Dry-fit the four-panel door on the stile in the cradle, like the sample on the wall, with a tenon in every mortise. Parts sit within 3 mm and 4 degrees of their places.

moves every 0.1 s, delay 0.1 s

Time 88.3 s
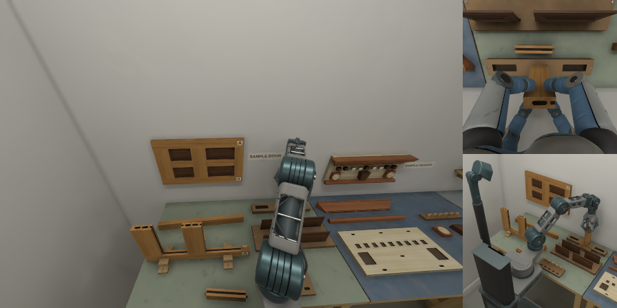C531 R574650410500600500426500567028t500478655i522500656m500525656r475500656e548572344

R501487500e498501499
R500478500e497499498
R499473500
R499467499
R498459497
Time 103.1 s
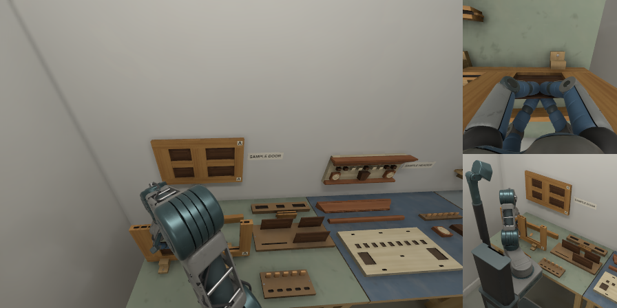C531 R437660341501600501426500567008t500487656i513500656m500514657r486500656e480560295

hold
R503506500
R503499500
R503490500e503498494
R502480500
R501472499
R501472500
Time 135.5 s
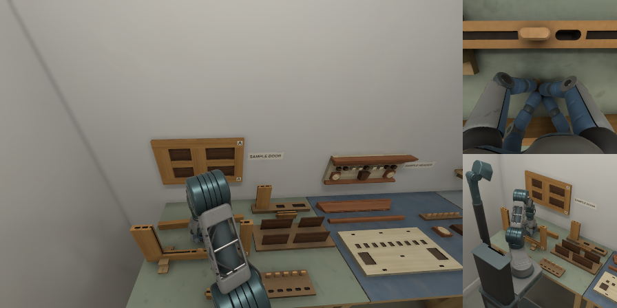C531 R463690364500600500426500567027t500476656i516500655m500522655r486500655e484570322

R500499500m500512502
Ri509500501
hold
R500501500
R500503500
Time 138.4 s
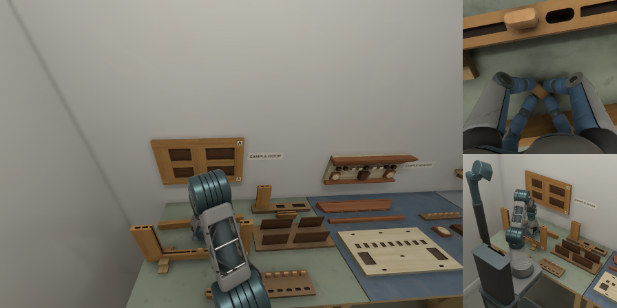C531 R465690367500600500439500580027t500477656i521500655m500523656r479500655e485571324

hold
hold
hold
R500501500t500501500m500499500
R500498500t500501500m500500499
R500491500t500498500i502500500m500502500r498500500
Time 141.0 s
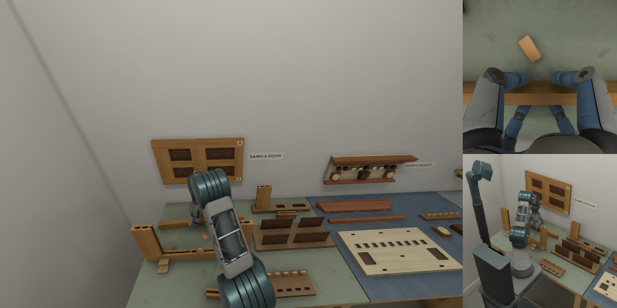C531 R459687384500600500423500563052t500465657i538500657m500536658r464500657e484578333

Rt500505500i496500500m500495500r505500500
Rt500505500i496500500m500495500r505500500
Rt500505500i496500500m500495500r505500500
R500500500t500505500i496500500m500495500r505500500
Rt500505500i496500500m500495500r505500500
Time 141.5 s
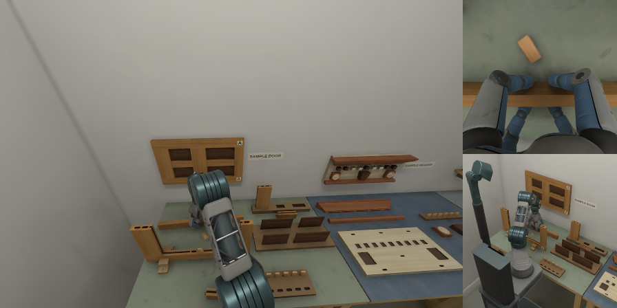C531 R459687385500600500423500563036t500473658i532500657m500528658r471500657e484578333

Rt500502500i501500500m500495500r505500500
Rt500508496i490500496m500488495r511500495
Rt500523487i467500482m500466479r533500480
Rt500535476i451500464m500451460r549500461
Rt500537473i452500460m500450455r551500455
Ri453500462r550500457
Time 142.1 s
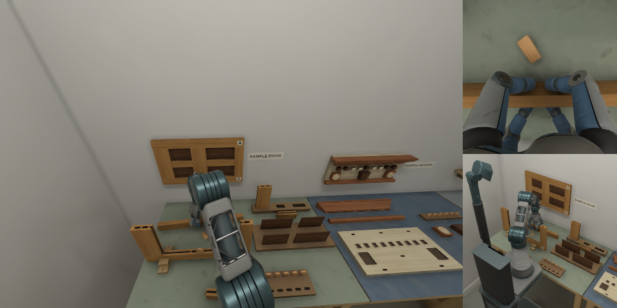C531 R459688384500600500423500563027t500477655i524500654m500523656r476500656e484579333

Rt500536475m500451457
Rt500535476
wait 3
R500498500
R500492500
R500484500
R500477503
R500476509
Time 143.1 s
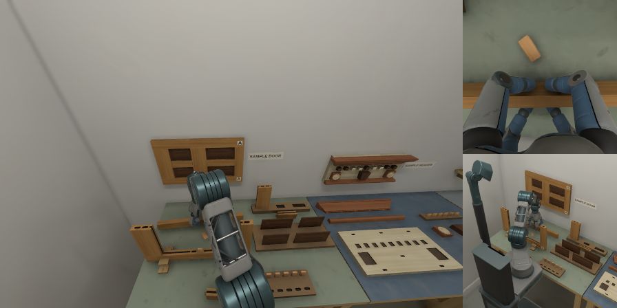C531 R459682385500600500423500563027t500477655i524500654m500523656r476500656e485576331

R500492520
R499511527500499501500
R499518525
R500513516
R500506507
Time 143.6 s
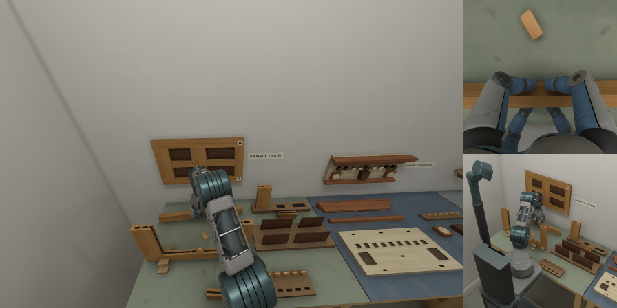C531 R459684395500600500422500563027t500477655i524500654m500523656r476500656e485584339

hold
hold
Ri454499463m499451456r550499456
hold
hold
R501501500500502500500
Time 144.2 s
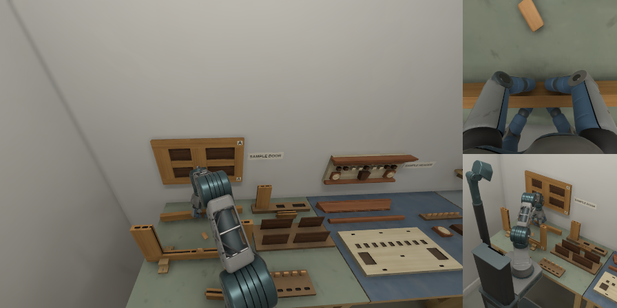C531 R459686396499600500422499563027t500477655i524500654m500523656r476500656e485584340

R501504501500503500500i454499463m499451457r550499456
R501505501i454499463m499451457r550499456
R500505500i454499463m499451457r550499456
Ri454499463m499451456r550499456
Ri454499463m499451456r550499456
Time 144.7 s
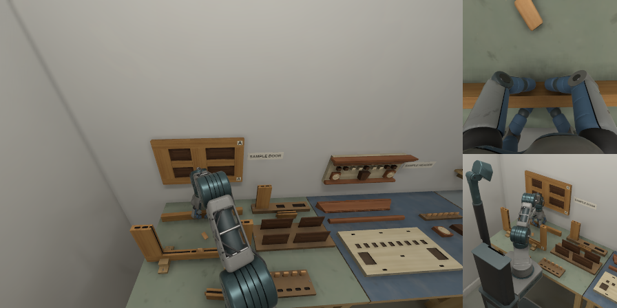C531 R459688397500600500424499565027t500477655i524500654m500523656r476500656e485586340

Ri454499463m498451456r550499456
Ri454499462m498451456r550499456
R501501500t500528483i463499474m499459470r541499470
R500500500t500510495i486499493m499484492r516499492
Rt500499500i501500500m500501500r499500500
Rt500497500i503500500m500503500r497500500
Rt500496500i504500500m500505500r495500500
Rt500481500i519500501m500520500r481500500
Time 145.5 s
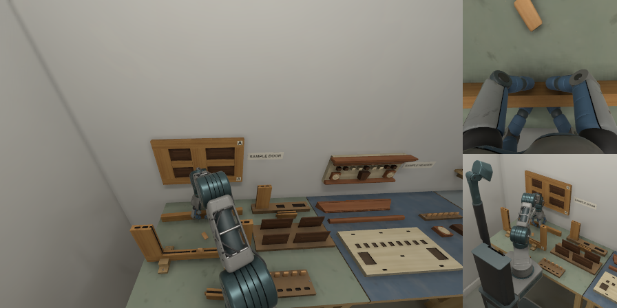C531 R459688397499600500424499565035t500473656i528500655m500527656r472500656e485585340

R501498500t500468501i534500502m500533500r468500500
R500489500t500473501i528500502m500527501r473500501
R500478500t500488500i513500501m500514500r486500500
R500464498500502500500t500499500i501500500m500503500r497500500
R502456493499505500500
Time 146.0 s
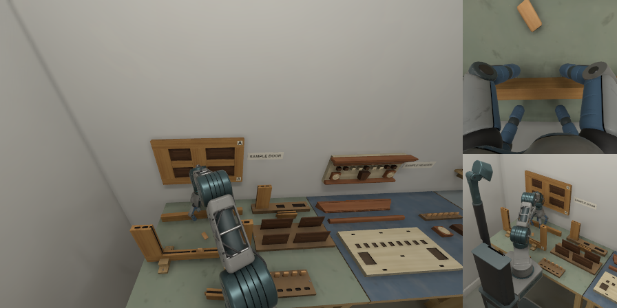C531 R459676396499600500425499566092t500445657i556500657m500555657r444500657e486581338

R506465475499508499500
R509480457500510499500
R510490448500510500500
R511493449499509500500e504475459
R510496459499507499500
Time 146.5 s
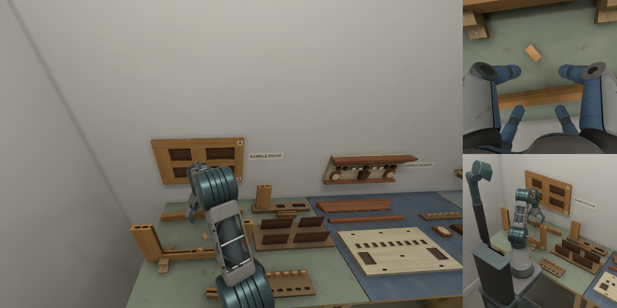C531 R463668376499600501436499577091t500445657i555500657m500555657r445500657e489566319

R506497471499505499500
R503499486
R502500496
hold
hold
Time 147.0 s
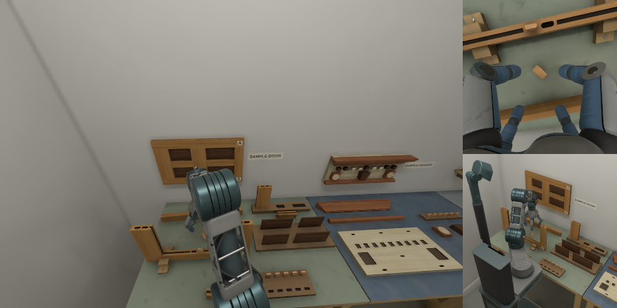C531 R465667368500600500440500580091t500445657i555500657m500555657r445500657e490563313

hold
Rt500495502i511500502m500505502r490500502
Rt500482503i534500500m500518503r466500500
Rt500473503i546500495m500530502r454500495
Rt500469499i548500487m500532499r452500487
Rt500478497i537500484m500523497r463500484
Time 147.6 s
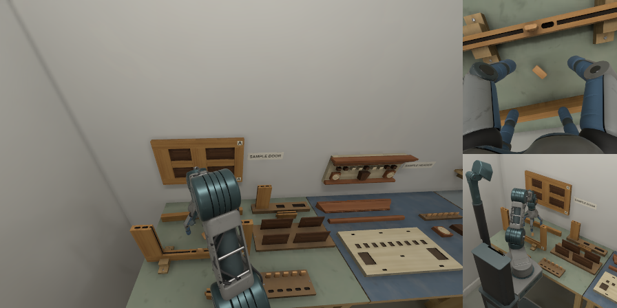C531 R465667368500600500440500580134t500423661i590500657m500576660r410500657e490563313

Ri525500485r474500485
Ri515500489r485500489
Ri509500493r492500493
Rt500506500m500494500
Rt500512500m500488500
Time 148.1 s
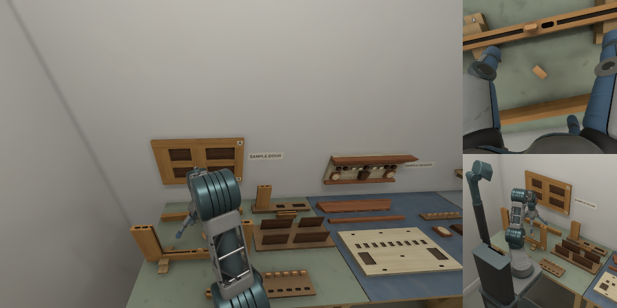C531 R465667368500600500440500580161t500407658i623500639m500593658r377500639e490563313

Rt500512500m500488500
R500501500t500511500m500489500
R500502500t500511500m500489500
R500502500t500511500m500489500
R500502500t500511500m500489500
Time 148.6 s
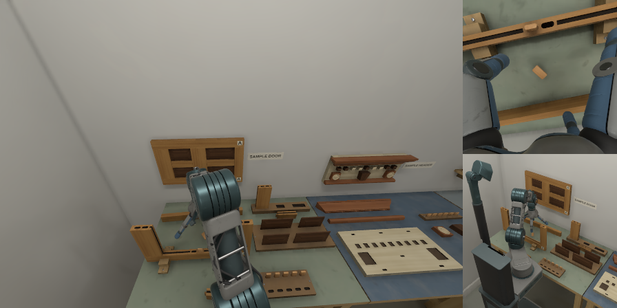C531 R465668368500600500440500580131t500426658i624500638m500575658r376500638e490563313

R501503500t500511500m500489500
R501503500t500511500m500489500
R500503500t500511500m500489500
R500503500t500511500m500489500
R500503500t500512500m500489500
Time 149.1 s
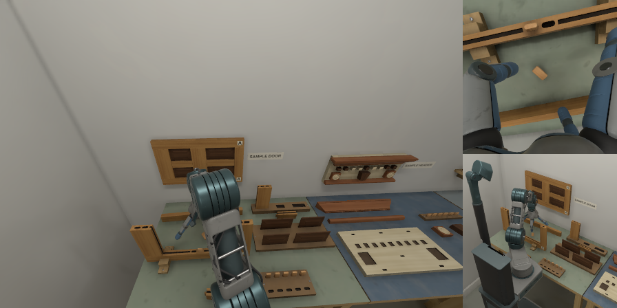C531 R465669368500600500440500580098t500443658i624500638m500560658r376500638e489563314

R500503500t500512494m500488499
R500503500t500513484m500488492
R500504500t500512477m500487483
R500504500t500510477m500488475
R500504500t500504488m500491479
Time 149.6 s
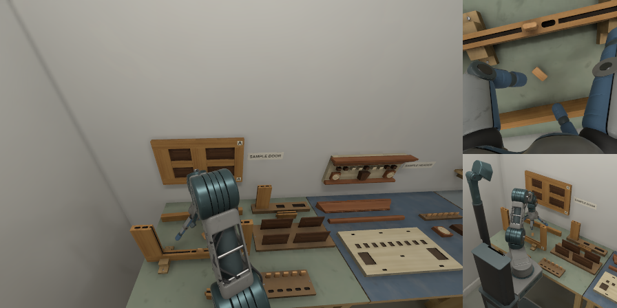C531 R465671368500600500440500580059t500463639i624500638m500541648r376500638e489564315

R500504500t500503493m500496488
R500504500t500500499m500500499
R501504500t500504496i498500502m500495499r501500501
R501505500t500500499i499500500m500498495r500500499
R500505500t500502498i498500501m500495496r501500501
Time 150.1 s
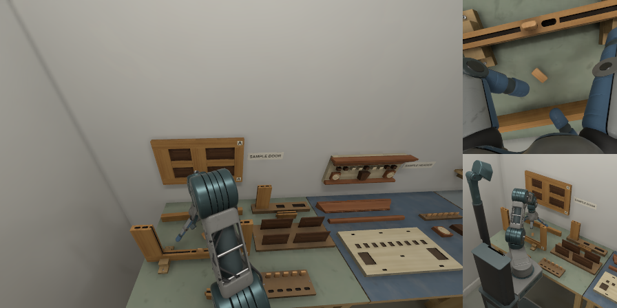C531 R465674368500600500440500580046t500468628i624500638m500533633r376500639e489565316

R500505500t500499500i501500499m500501496r499500499
R500505500
R500505500
R500505500
R500505500
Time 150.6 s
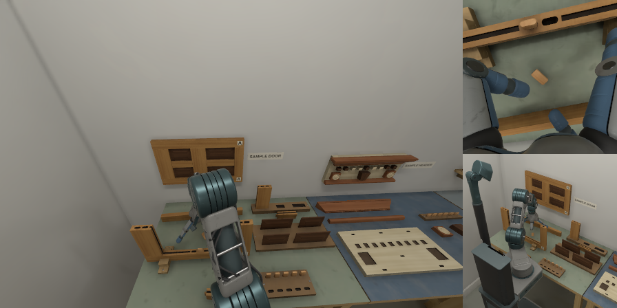C531 R465676368500600500440500580047t500467628i624500638m500533628r376500638e488566317

R500505500
R501506500
R501506500
R500506500
R500505500
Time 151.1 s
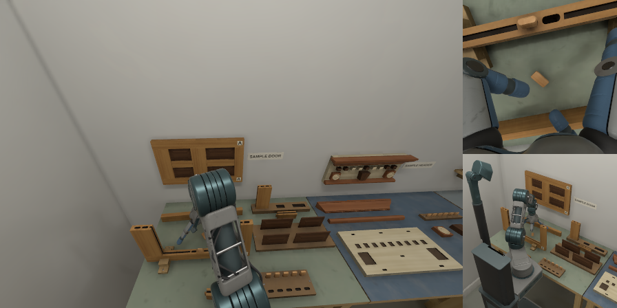C531 R465680368500600500440500580047t500467628i624500638m500533628r376500638e487567319

R500506500
R500506500
R500506500
R500506500
R501506500
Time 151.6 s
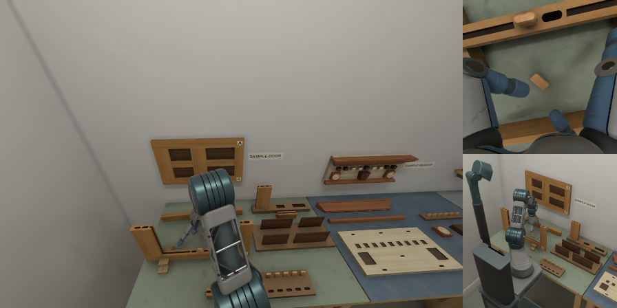C531 R465683368500600500440500580047t500467628i624500638m500533628r376500638e487568321

R501506500
R500506500
R500504500
hold
hold
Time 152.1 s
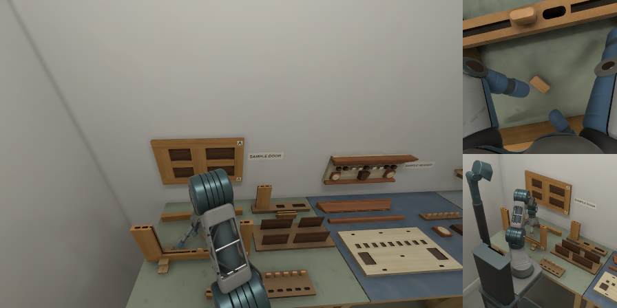C531 R465686368500600500440500580047t500467628i624500638m500533628r376500638e486569322

R500508499
R500516499
R500520499
R500520499
R500517499
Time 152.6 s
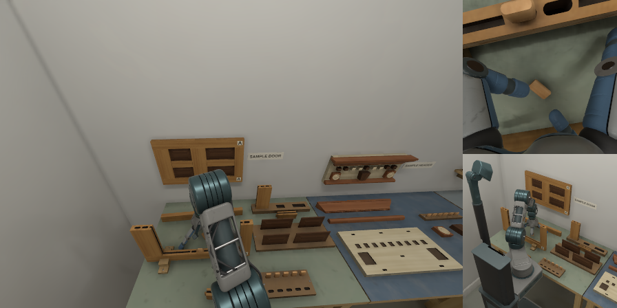C531 R465692368500600499440500580047t500467628i624500638m500533628r376500638e484573326

R500514499
R500511500
R500510500r500500499
R501509500500499500500r501500501
Ri495500505r504500504
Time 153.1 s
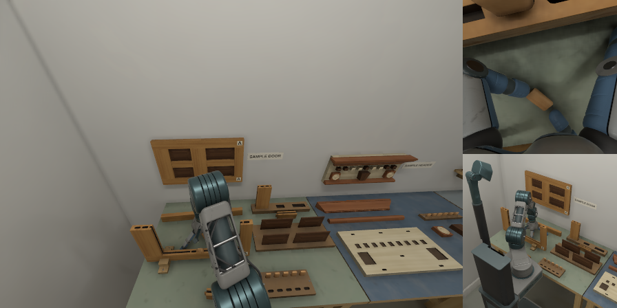C531 R465698368500600500439500580047t500467628i629500633m500533628r371500633e483576328

Rr506500506
hold
Rt500505499i493500507m500495500r507500507
Ri494500505r506500506
Ri495500505m500495500
Rt500505500m500495500
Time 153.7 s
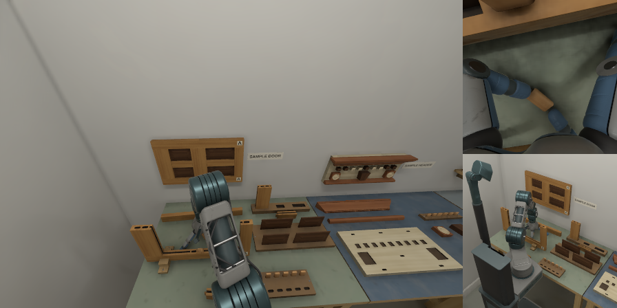C531 R465698368500600500439500580038t500472627i629500633m500529628r370500632e483576328

Rt500505500m500495500
Rt500505500m500495500r506500506
Rt500500499i494500506m500499498
Rt500500498i493500507m500497497r507500507
hold
Rt500502499m500496498
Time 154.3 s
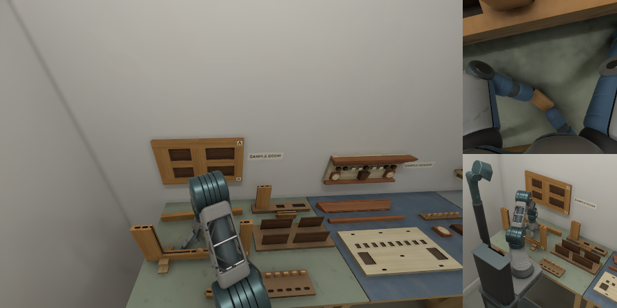C531 R465698368500600500439500580032t500475626i630500632m500526626r370500632e483576328

Rm500498500
Ri494500506
Rr506500506
hold
R500506498
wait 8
R500503498
R500499498
